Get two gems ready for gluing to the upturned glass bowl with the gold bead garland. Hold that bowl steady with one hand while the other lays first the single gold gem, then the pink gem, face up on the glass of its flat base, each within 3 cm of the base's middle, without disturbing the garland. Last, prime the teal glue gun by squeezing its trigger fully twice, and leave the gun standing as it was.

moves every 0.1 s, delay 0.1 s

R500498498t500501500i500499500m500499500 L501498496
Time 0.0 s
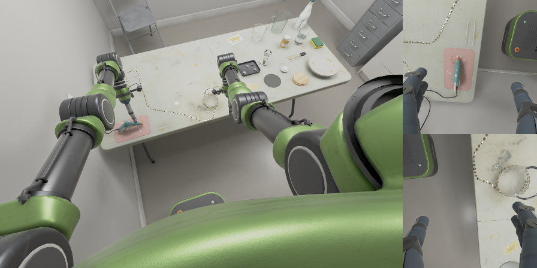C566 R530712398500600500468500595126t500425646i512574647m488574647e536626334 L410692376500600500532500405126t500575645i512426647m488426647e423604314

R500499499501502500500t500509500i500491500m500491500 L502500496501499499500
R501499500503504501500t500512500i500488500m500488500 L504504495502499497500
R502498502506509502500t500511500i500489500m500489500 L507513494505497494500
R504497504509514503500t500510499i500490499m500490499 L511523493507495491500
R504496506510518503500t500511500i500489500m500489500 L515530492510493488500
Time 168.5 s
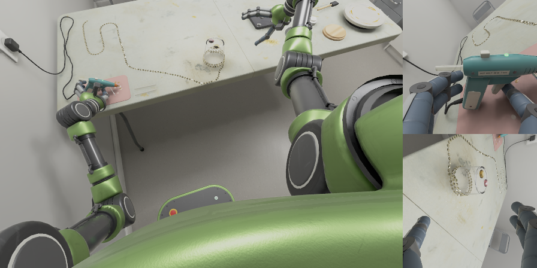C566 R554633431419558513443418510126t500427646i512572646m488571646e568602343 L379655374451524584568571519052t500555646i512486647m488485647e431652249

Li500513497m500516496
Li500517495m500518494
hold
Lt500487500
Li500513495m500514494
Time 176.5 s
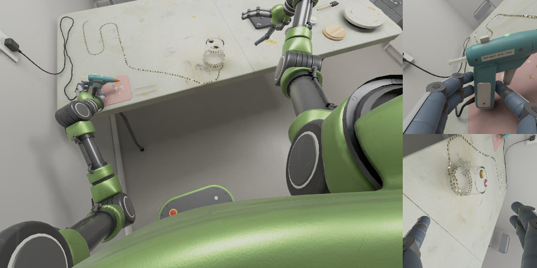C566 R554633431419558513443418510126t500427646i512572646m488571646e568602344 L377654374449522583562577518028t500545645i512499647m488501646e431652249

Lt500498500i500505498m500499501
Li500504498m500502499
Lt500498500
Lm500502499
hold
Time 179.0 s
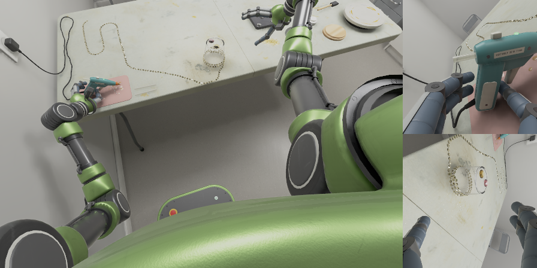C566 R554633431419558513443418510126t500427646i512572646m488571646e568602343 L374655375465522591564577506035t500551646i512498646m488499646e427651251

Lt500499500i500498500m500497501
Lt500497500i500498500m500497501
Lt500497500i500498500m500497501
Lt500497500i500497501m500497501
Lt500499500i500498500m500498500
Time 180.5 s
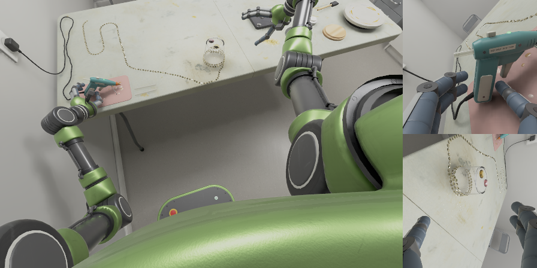C566 R554633431419558513443418510126t500427646i512572646m488571646e568602343 L377655368465522591564577506043t500549646i512488647m488489648e430653246

L511492471
L510488472i500498500m500498500
L509485473
L509482475i500498500m500498500
L508480476
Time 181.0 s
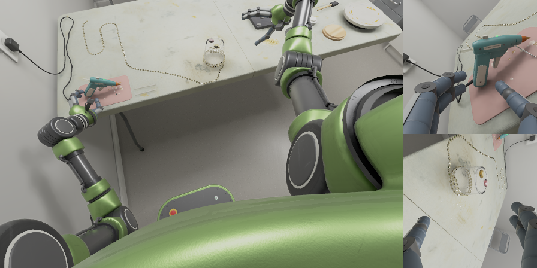C566 R554633431419558513443418510126t500427646i512572646m488571646e568602344 L380651358465522591564577506045t500549646i512486647m488487648e434654239

L509479477i500498500m500498500
L507481479
L506485482i500498500m500498500
L504489487
Li500498500m500498500
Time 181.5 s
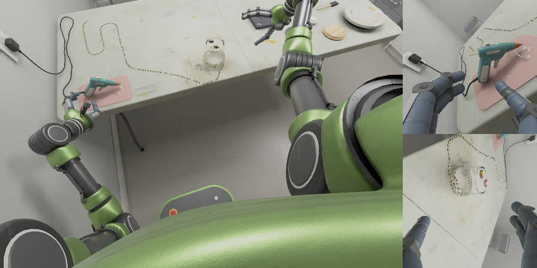C566 R554633432419558513443418510126t500427646i512572646m488571646e568602344 L384643349465522591564577506048t500549646i512483647m488485648e437655234

hold
Li500498500m500498500
hold
Li500498500m500498500
Lt500506500
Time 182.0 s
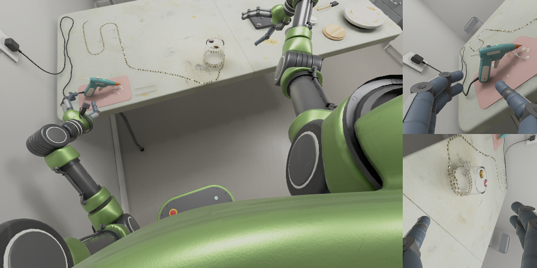C566 R554633432419558513443418510126t500427646i512572646m488571646e568602344 L384642349465522591564577506050t500549646i512481647m488482648e437655234

Lt500499501i500496501m500498500
Li500496501m500496501
Lt500499501i500496501m500496501
Lt500499501i500496501m500496501
Li500496501m500496501
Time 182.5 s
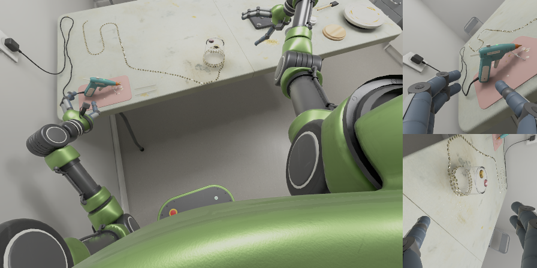C566 R554633432419558513443418510126t500427646i512572646m488571646e568602344 L384643349465522591564577506056t500550647i512476649m488478649e437655234

Lt500500501i500496501m500496501
Li500496501m500496501
Lt500502501i500496501m500496501
Lt500502501i500496501m500496501
Lt500503500i500496500m500496500
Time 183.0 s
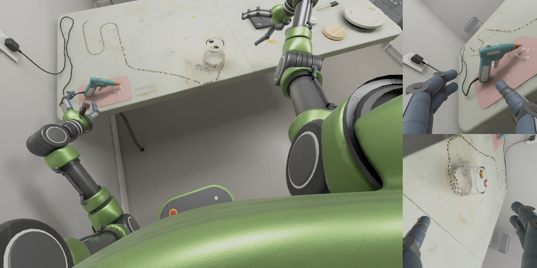C566 R554633432419558513443418510126t500427646i512572646m488571646e568602344 L384643349465522591564577506062t500551648i512471650m488473651e437655234

Lt500503500i500496501m500496501
Lt500504500i500496501m500496501
Li500496500m500496500
Lt500503500i500496500m500496500
Lt500503500i500496500m500496500
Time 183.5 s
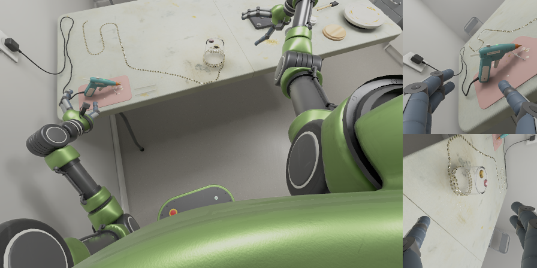C566 R554633432419558513443418510126t500427646i512572646m488571646e568602344 L384643349465522591564577506073t500556648i512465651m488467651e437655234

Li500496500m500496500
Lt500503500i500496500m500496500
Li500496500m500496500
Lt500503500i500496500m500496500
Li500496500m500496500
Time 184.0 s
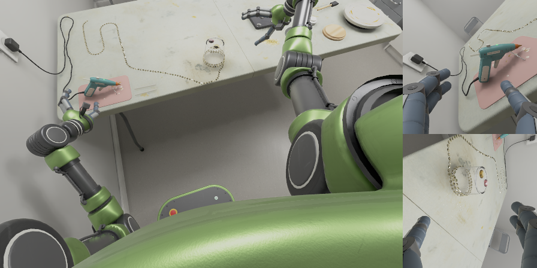C566 R554633432419558513443418510126t500427646i512572646m488571646e568602344 L384643349465522591564577506082t500560648i512459651m488461651e437655234

Lt500503500i500496500m500496500
Lt500503500i500496500m500496500
Li500496500m500496500
Lt500503500i500496500m500496500
Lt500503500i500496500m500496500
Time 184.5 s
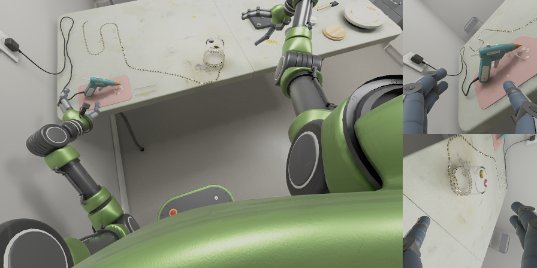C566 R554633432419558513443418510126t500427646i512572646m488571646e568602344 L384643349465522591564577506091t500564648i512455651m488456651e437655234

Lt500503499i500496500m500496500
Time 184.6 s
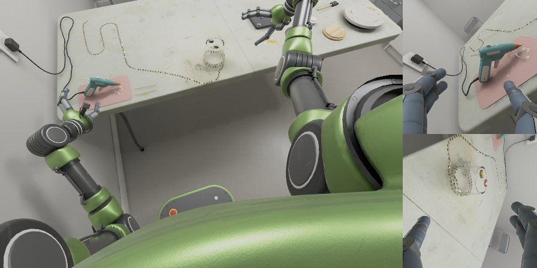C566 R554633432419558513443418510126t500427646i512572646m488571646e568602344 L384643349465522591564577506093t500565648i512453651m488455651e437655234

Lt500504499i500496500m500496500
Lt500504499i500496500m500496500
Li500496499m500496499
Lt500503499i500496499m500496499
Lt500503499i500496499m500496499
Li500496499m500496499
Li500496499m500496499
Lt500501500i500496499m500496499
Lt500501500i500496499m500496499
Lt500502500i500496499m500496499
Lt500502499i500496499m500496499
Lm500496499
Lm500496499
Li500498500
Lm500498500
hold
Li500499500m500499500
Li500498500m500498500
done
